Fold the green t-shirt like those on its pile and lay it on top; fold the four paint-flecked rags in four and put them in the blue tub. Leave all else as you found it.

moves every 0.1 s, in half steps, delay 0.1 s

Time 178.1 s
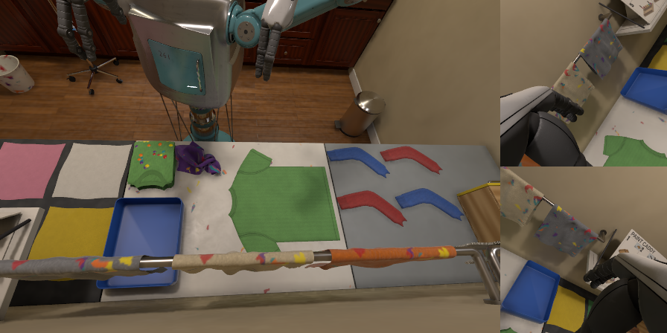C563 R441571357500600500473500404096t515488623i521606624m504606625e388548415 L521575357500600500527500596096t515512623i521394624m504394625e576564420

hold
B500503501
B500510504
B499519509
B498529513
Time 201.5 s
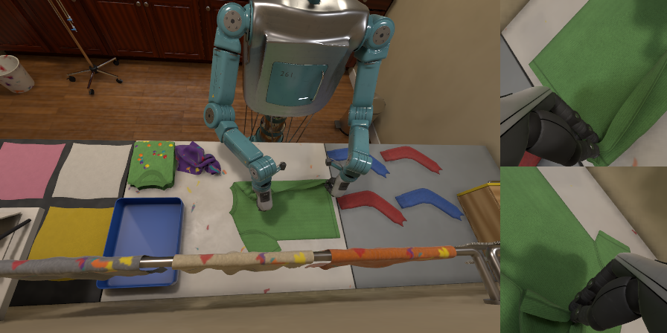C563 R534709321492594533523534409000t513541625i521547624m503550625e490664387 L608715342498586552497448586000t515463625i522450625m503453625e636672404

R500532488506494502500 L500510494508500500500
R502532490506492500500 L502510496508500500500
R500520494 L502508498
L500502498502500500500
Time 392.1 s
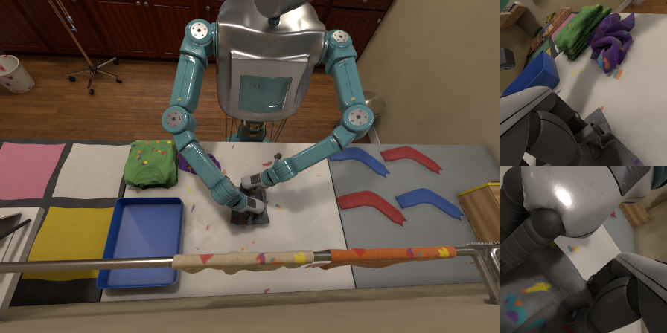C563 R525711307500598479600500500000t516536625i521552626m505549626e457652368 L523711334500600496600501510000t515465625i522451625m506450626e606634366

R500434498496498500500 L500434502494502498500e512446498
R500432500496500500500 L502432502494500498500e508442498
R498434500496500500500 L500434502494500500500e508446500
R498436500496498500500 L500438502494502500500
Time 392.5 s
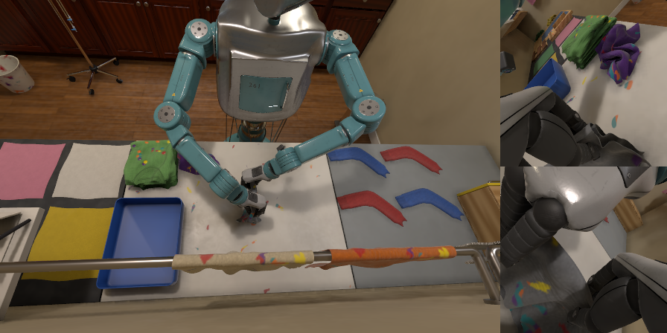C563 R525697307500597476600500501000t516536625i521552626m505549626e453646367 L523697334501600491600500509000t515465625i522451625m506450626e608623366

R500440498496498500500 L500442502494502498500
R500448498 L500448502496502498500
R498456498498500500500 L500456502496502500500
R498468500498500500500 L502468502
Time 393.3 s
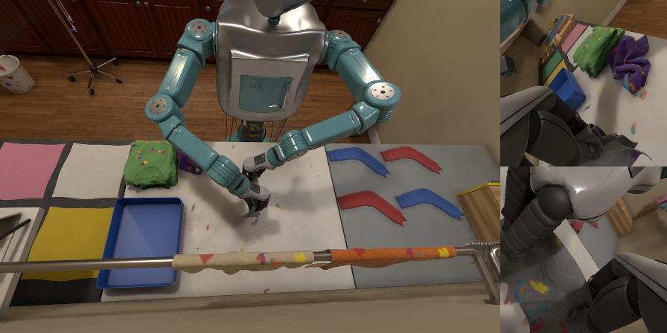C563 R525682306500596473600500502000t516536625i521552626m505549626e451640366 L523682334501599486600500507000t515465625i522451625m506450626e610615367

hold
hold
hold
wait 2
R508512488496500498500e508498496 L508510490498498498500
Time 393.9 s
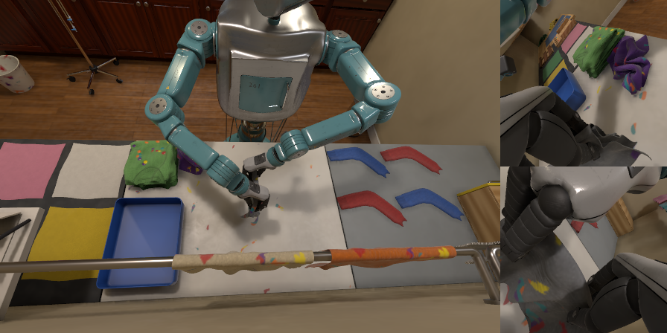C563 R525682306500596473600500502000t516536625i521552626m505549626e451640366 L523682334501599486600500507000t515465625i522451625m506450626e610615367

R519520477494502498500e520504495 L519520481494496498500
R525526469492504498500e532512493 L525528473492496496500
R527530467492504498500e534516495 L529530471492496496500
R527530465490502496500e538514495 L531532469492496496500
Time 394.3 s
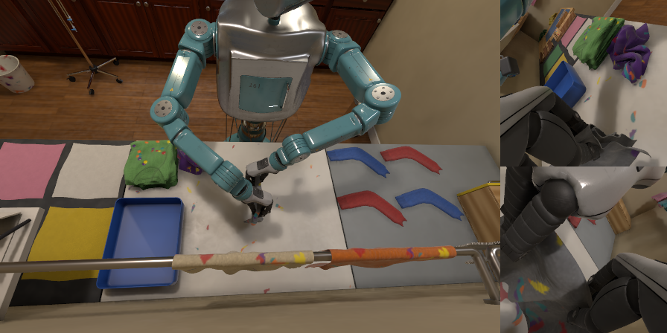C563 R529686302501595469600499500000t516536625i521552626m505549626e454641365 L527685329503598482600498509000t515465625i522451625m506450626e611616367

R527532463490502496500 L531532467492496496500
R529532463490504496500 L531532467490494496500
R529534463490504498500 L533534467490494496500
R527530463490504498500 L531532469492496496500e502508500
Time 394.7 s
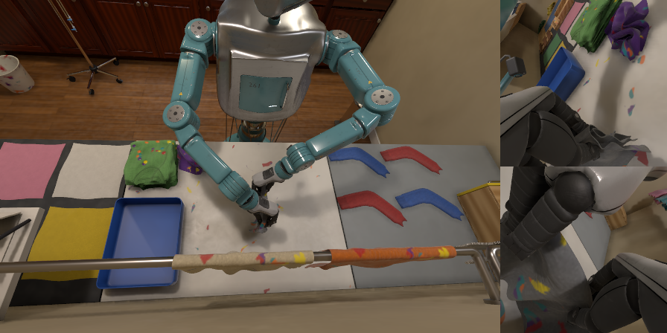C563 R536693293503593463600495498000t516536625i521552626m505549626e466645364 L534693321507597476599496513000t514465625i522451625m506449626e613619367

R527528465490504498500 L529532469492496494500
R523526467490504498500 L527528473492496494500
R521524471492502498500 L523526477494496496500
R513514482494502498500 L514516486
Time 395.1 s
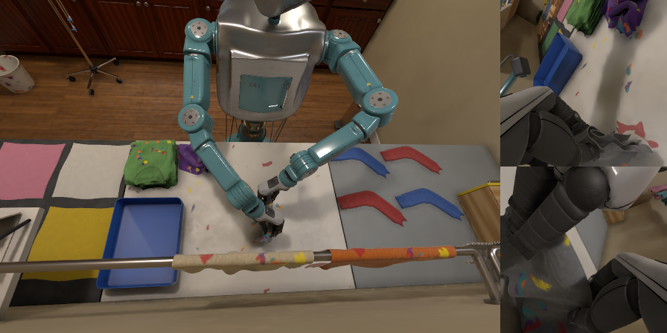C563 R541698287504590457600494496000t516536625i521552626m505549626e477647365 L540698315511595471598493516000t514465625i522451625m506449626e613621367

L506508496
hold
hold
hold
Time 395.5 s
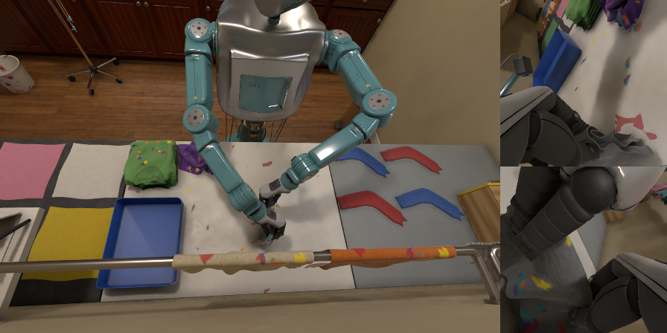C563 R542699286504590456600493496000t516536625i521552626m505549626e478647365 L541699314512595471598493517000t514465625i522451625m506449626e613622367

hold
R498500498 B500498500
B500492500
B501483500
B502473500
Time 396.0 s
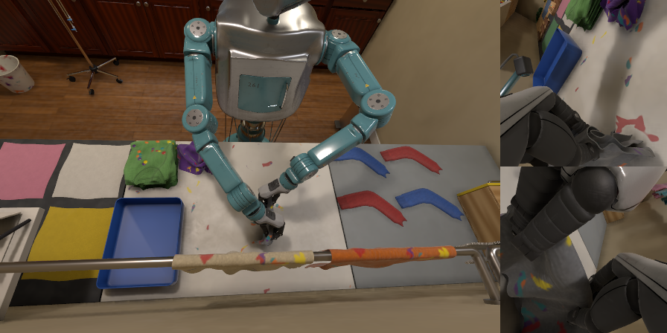C563 R539699286504590456600493496000t516536625i521552626m505549626e475647365 L538699314511595471598493517000t514465625i522451625m506449626e610622367

B503464500
B503455501
B503448501
B503443501
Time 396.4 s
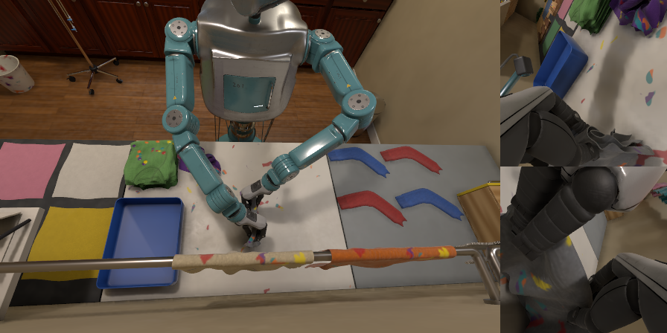C563 R523699284504590456600493496000t516536625i521552626m505549626e462647363 L522699313511595471598493517000t514465625i522451625m506449626e597622366

L498500502 B504438500
B504435500
B505433501
B505433501
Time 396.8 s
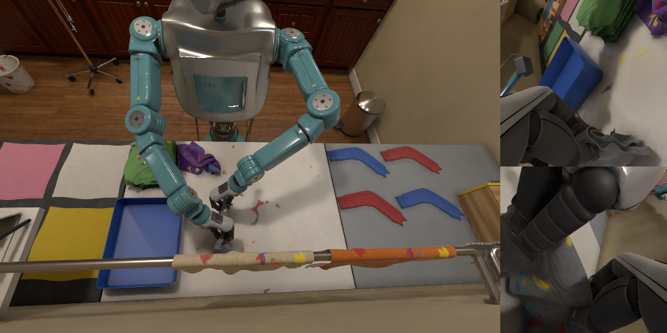C563 R492699281505590456600493496000t516536625i521552626m505549626e428647360 L490699310512595471598493517000t514465625i522451625m506449626e563622363

B504434501
B504437501
B504442501
B503448500
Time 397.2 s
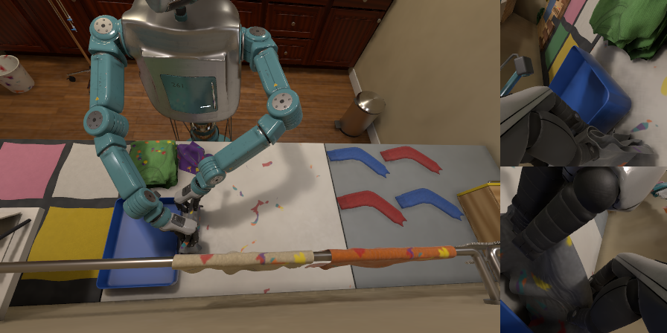C563 R464699279505590456600493496000t516536625i521552626m505549626e400647357 L463699307512595471598493517000t514465625i522451625m506449626e535622360

B502454500
B502462500
B502471500
B502480500
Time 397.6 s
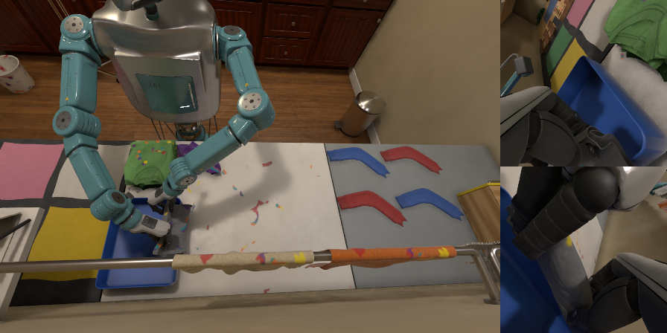C563 R447699277505590456600493496000t516536625i521552626m505549626e383647356 L445699306512595471598493517000t514465625i522451625m506449626e518622359

B501490501
hold
hold
hold
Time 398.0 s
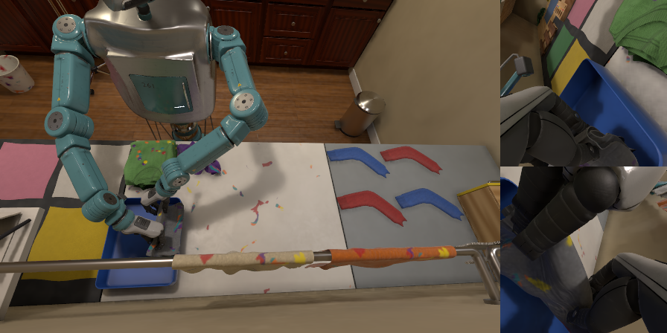C563 R445699277505590456600493497000t516536625i521552626m505549626e380647355 L444699305512595471598493517000t514465625i522451625m506449626e516622359

hold
R498500500 L498500500
hold
R500500500
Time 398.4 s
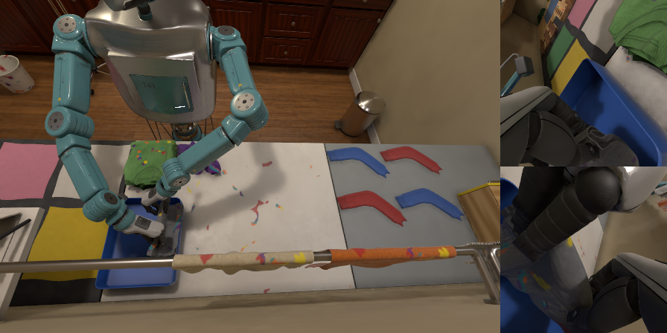C563 R445699277505590456600493496000t516536625i521552626m505549626e380647355 L443699305512595471598493517000t514465625i522451625m506449626e516622359

hold
hold
hold
hold
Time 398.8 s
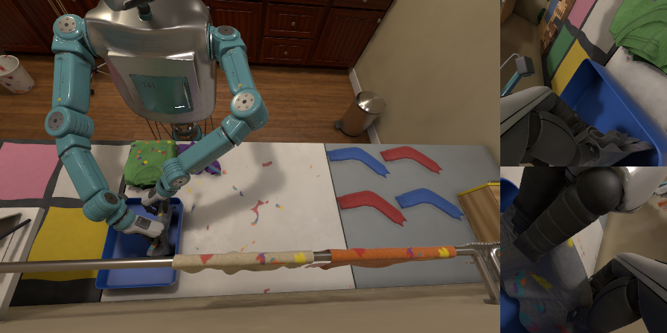C563 R445699277505590456600493496000t516536625i521552626m505549626e380647355 L443699305512595471598493517000t514465625i522451625m506449626e515622359

hold
hold
hold
hold
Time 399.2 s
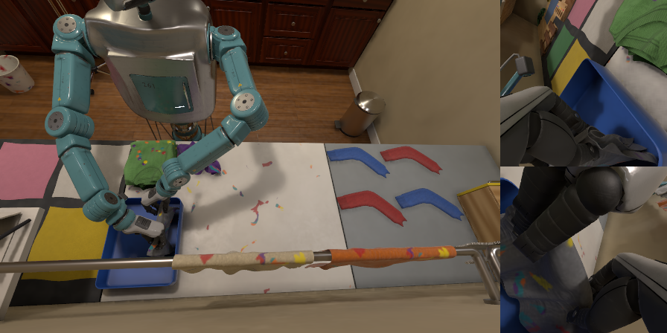C563 R445699277505590456600493496000t516536625i521552626m505549626e380647355 L443699305512595471598493517000t514465625i522451625m506449626e515622359

hold
R490508496502498498500 L494510498502500498500
R482516491 L486520496504502498500
R476524491502498496500 L478526495504502496500
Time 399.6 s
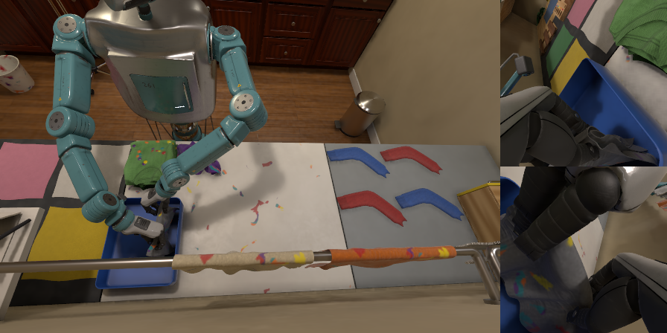C563 R443701276506590457600492497000t516536625i521552626m505549626e381647356 L442700305512595472598492517000t514465625i522451625m506449626e514624358

R474524493502498494500 L474526495504502496500
R470522495500498494500 L470526497504502494500
R466520497500498494500 L468524499502500494500
R462522497500500494500 L464524501500500492500
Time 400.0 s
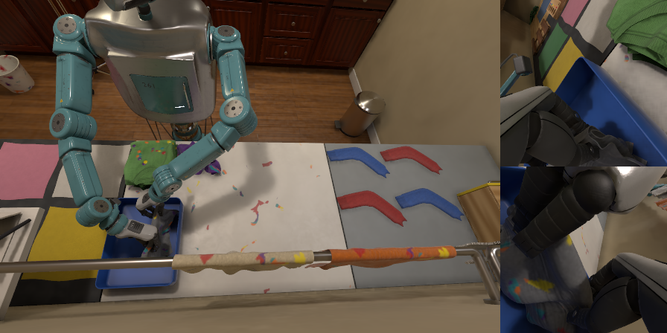C563 R438705275510590458599488499000t516536625i521552626m505549626e380650356 L436705304515596475598488515000t514465625i522451625m506449626e506628357

R460522497498500492500 L462524501500500492500
R462522499498500492500 L462524501502500492500
R462522499500500492500 L462524501502500492500
R464522497500500492500 L462524501500500492500
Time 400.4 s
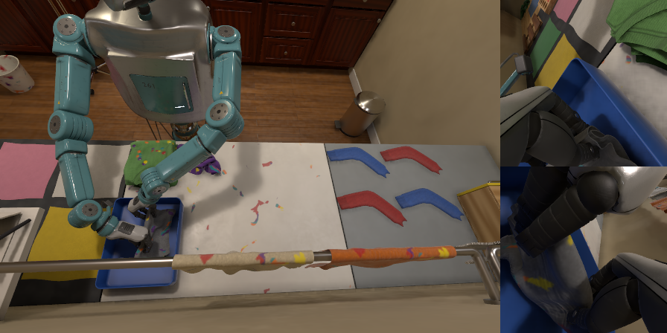C563 R430710275515589458599483498000t516536625i521552626m505549626e376654358 L429710303521595476597483515000t514465625i522451625m506449626e495631356

R464522497500500492500 L464526501500500492500
R466520499 L466524501
R470520499 L468522501e464534509
R472518497 L472522501e470536509
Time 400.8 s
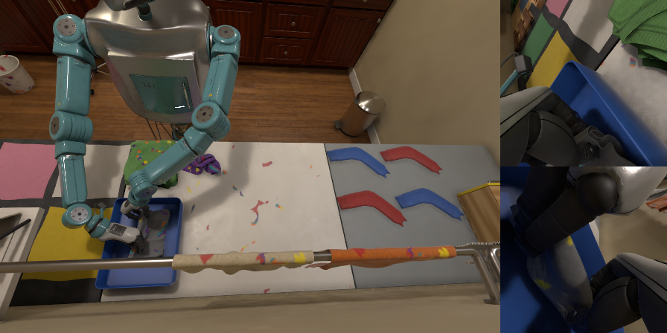C563 R423715275518589458598480498000t516536625i521552626m505549626e376655358 L422714303524594476597479515000t514465625i522451625m506449626e486637357

R478514497 L476520501e474530509
R484510499e510492496 L486514502
L492506502
hold
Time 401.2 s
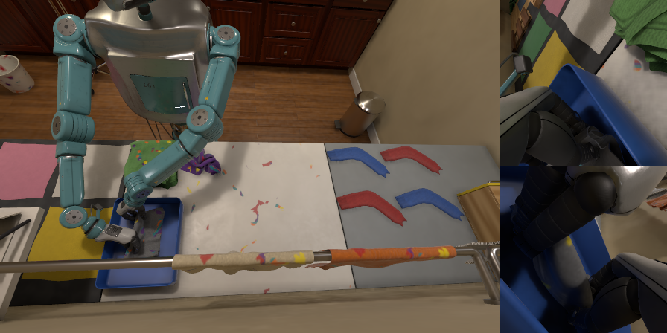C563 R420717275518589458598479498000t516536625i521552626m505549626e378653358 L419717303524594476597479515000t514465625i521451625m506449626e482641359

hold
hold
R496500500498500500500t503533485i498480490m500489493 L498502502t505467485i497520490m499511493
R494500500t501516493i499494496m499501497 L494502502t503483493i499503498m498501496
R490502500498500500500t499496498i500510499m499511498 L490502502t502502499i500487501m497488500e496512504
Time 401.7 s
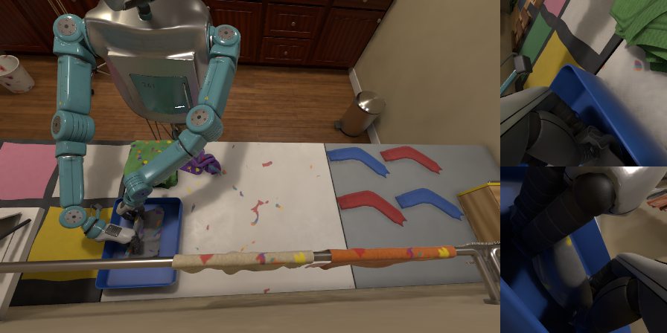C563 R420717275518589457598480498000t516536625i521552626m506549626e377654358 L419717303524594476597479515000t514465625i521451625m507449626e482641359

R490502500498500502500t498489500i500515500m498516500 L490502502500500502500t501510500i500481500m496484500e496516504
R490500502t498485501i500516500m499516500 L490502500t502513501i499483499m498484500e496514506
R490496502498500502500t499489501i500510500 L490500498500500502500m499491500e492510506
R488500502500500502500t500496500i500503500m500504500 L488500500500500504500t500504500i500496500m500497500e496510504
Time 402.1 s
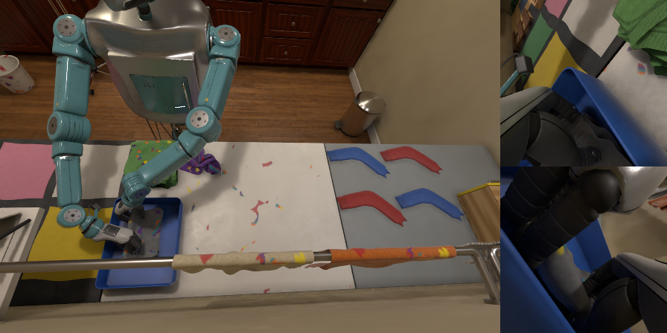C563 R418717275517588456598481499026t515527624i521568625m504566625e371657359 L417717303523594476597480515026t515473624i521433625m504432625e480644360

R490498500500500502500 L490498498e498508504
R492496500500500504500t500501500 L492498500498500504500m500501500e500508502
R492496500i500499500 L492498500i500501500e500508502
R494498500500500502500 L494498500500500502500e500508504
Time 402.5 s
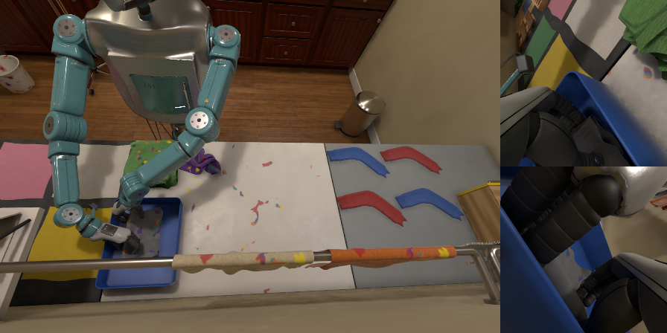C563 R415716275514588456599483498029t515525624i521569625m504568625e369657359 L414717303520595475597483515029t515475624i521431625m504431625e480645360

R494496500502500502500 L496496500500500502500e500508502
R492484500500502502500 L492484500500498502500
R490470502 L490470502500496502500
R492462504500502500500 L490460502e508490494
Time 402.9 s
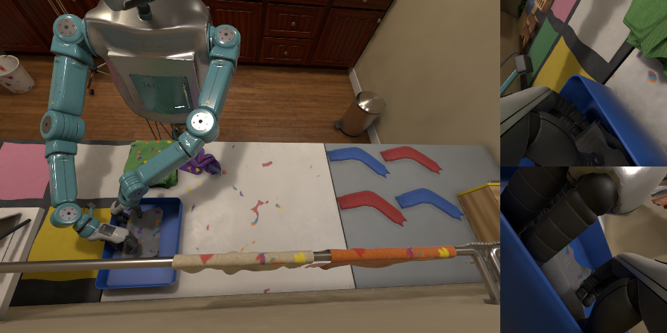C563 R414715275513589456599484498028t515525624i521568625m504568625e367656359 L413715303520595475597484516029t515475624i521432625m504432625e480646361

R496456504 L496456504
R500452504 L500454506
R500450506 L500450506
R504454512 L504454510
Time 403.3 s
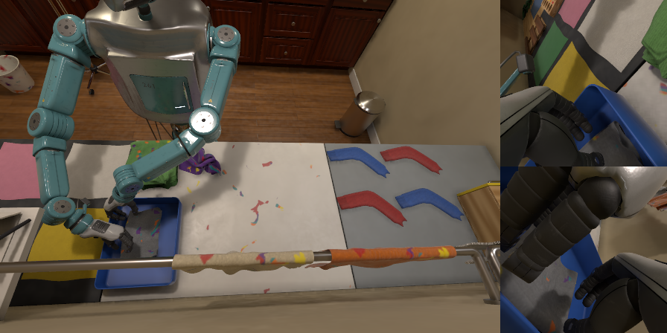C563 R413705275513589456599484497028t515525624i521568625m504568625e357654360 L412705304519595475597485517029t515475624i521432625m504432625e484641359

R508458514500500502500 L508458514
R515462519 L517462519500500502500
R521464521500500502500 L521464521500500504500
R525470523502500504500 L525470523500500504500
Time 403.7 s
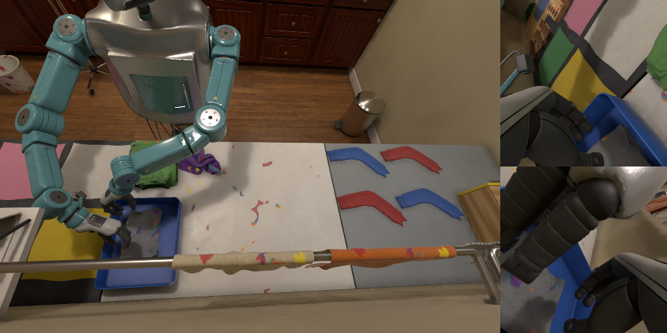C563 R415696279511589455599486497028t515525624i521568625m504568625e352651361 L414696307518595475597486517029t515475624i521432625m504432625e492637357

R525476521 L525476523500500504500
R518486513500500502500 L518486515
R506494504 L506494504
hold
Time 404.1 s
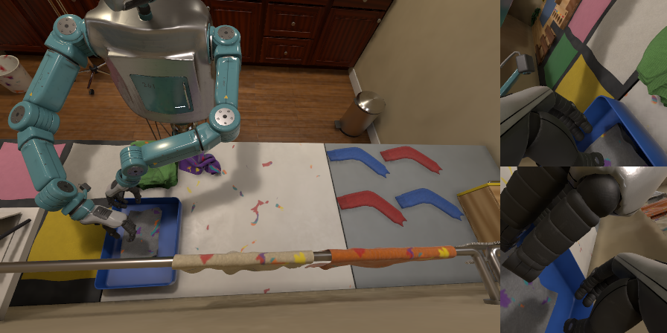C563 R420692282509589456599488496028t515525624i521568625m504568625e351650360 L418692311516595475598488517029t515475624i521432625m504432625e498636357

hold
hold
hold
hold
R502500500
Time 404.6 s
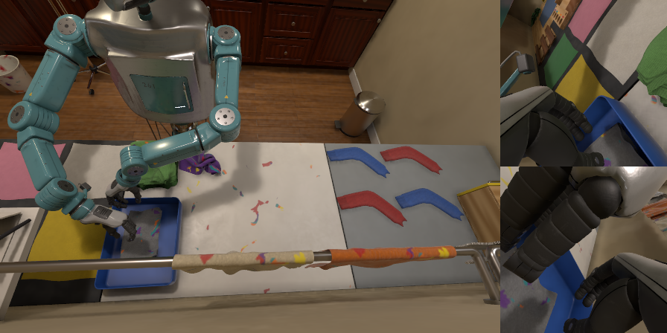C563 R419692282509589456599488497028t515525624i521568625m504568625e351650360 L418692311516595475598488517029t515475624i521432625m504432625e498636357

hold
hold
hold
B500502500
B500508500
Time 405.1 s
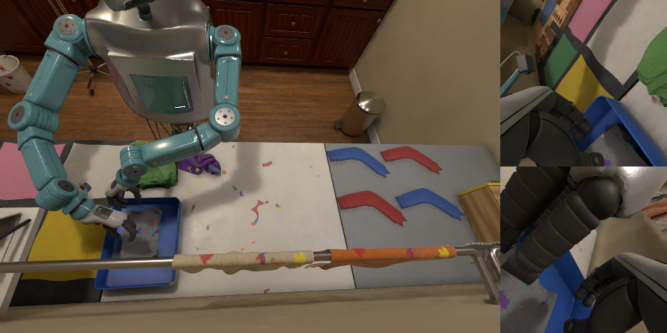C563 R420692282510589456599488497028t515525624i521568625m504568625e351650360 L418692311516595475598488517029t515475624i521432625m504432625e498636357

B499515500
B499523500
B499531500
L502500500 B499538500
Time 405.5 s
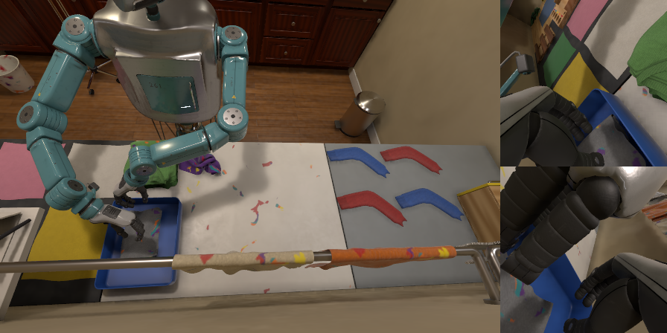C563 R429692283510589456599488497028t515525624i521568625m504568625e360650361 L428692311517595475598488517029t515475624i521432625m504432625e507636357

B498544499
B498550499
B498555500
B498560500
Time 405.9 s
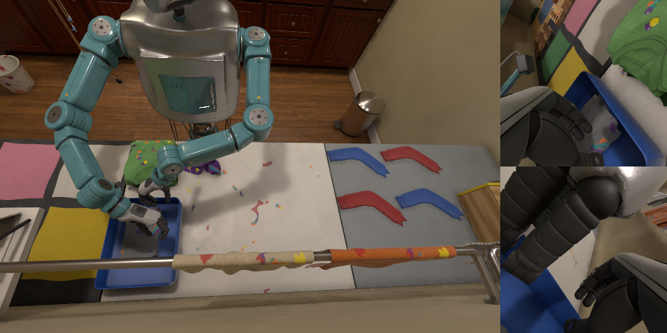C563 R450692285510589456599488496028t515525624i521568625m504568625e382650363 L449692313516595475598488517029t515475624i521432625m504432625e529636359

B498564499
B498566499
B498568500
B497570500
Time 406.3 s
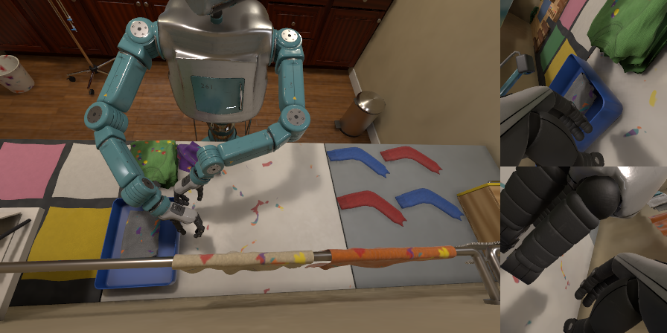C563 R475692286509589456599488496028t515525624i521568625m504568625e403650364 L474692315516595475598488517029t515475624i521432625m504432625e550636360

B497571499
B498570499
B498568500
B498566500
